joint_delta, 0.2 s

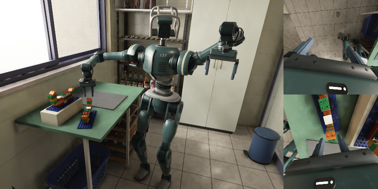R joints 69 72 -76 105 -97 86 -7, 420 -376 151, -1 1 -100, 63 -78 -1, 43. L joints 10 128 -1 93 128 -97 2, 333 479 451, 0 0 -100, 0 -100 0, 110. Torso joints 461. Base. Camera 1264 641 679, -78 -51 -37, -56 83 4

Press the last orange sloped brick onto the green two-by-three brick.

R542509534529539572518527 B500500500
